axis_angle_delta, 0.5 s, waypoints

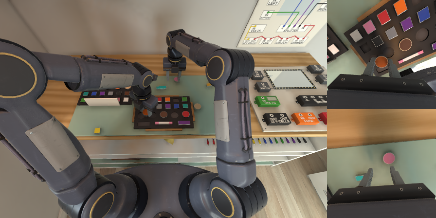R 612 -62 54, -1 0 -100, 0 -100 0, 48. L 396 75 57, 0 0 -100, -56 -83 0, 34. Base. Head -1 56. Camera 44 -1 611, 55 -1 -83, -1 -100 0

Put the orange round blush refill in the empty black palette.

right position: 2.6 -2.6 -0.9; rotation: -0.52 -0.86 -0.02 0.3; gripper: 4.9
left position: 0.3 -2.8 -0.9; rotation: -0.11 0.08 0.99 2.6; gripper: 2.8
base: 0.0 0.0 0.0
